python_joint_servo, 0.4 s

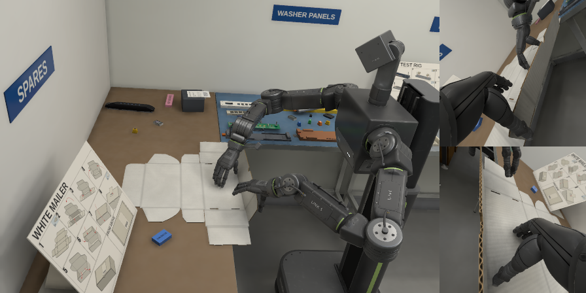R joints 70 30 -81 95 65 -59 14, 533 -16 819, -4 -6 -100, 62 78 -7, 81, tips 13 -11 103, 18 89 104, 3 89 106, -11 90 102, -24 88 86. L joints 37 65 -49 128 46 -44 22, 480 166 860, 28 -13 -95, -73 61 -30, 81, tips 12 11 103, 17 -89 104, 3 -90 105, -11 -90 103, -24 -88 86. Torso joints 636. Base. Camera 712 1239 1709, -9 -85 -51, -100 6 8
right.servo_j([1.226, 0.522, -1.407, 1.659, 1.135, -1.024, 0.246])
right.gripper.move(0.081)
right.move_thumb(0.013, -0.011, 0.103)
right.move_index(0.018, 0.089, 0.104)
right.move_middle(0.003, 0.089, 0.106)
right.move_ring(-0.011, 0.090, 0.102)
right.move_little(-0.024, 0.088, 0.086)
left.servo_j([0.643, 1.129, -0.861, 2.227, 0.802, -0.766, 0.388])
left.gripper.move(0.081)
left.move_thumb(0.012, 0.011, 0.103)
left.move_index(0.017, -0.089, 0.104)
left.move_middle(0.003, -0.090, 0.105)
left.move_ring(-0.011, -0.090, 0.103)
left.move_little(-0.024, -0.088, 0.086)
torso.move(0.636)
base.move(0.000, 0.000, 0.000)

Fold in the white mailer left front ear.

right.servo_j([1.226, 0.504, -1.417, 1.625, 1.156, -1.041, 0.226])
right.move_thumb(0.013, -0.010, 0.103)
right.move_middle(0.003, 0.094, 0.106)
left.servo_j([0.710, 1.019, -0.827, 2.083, 0.819, -0.797, 0.432])
left.move_index(0.017, -0.089, 0.105)
left.move_ring(-0.011, -0.091, 0.103)
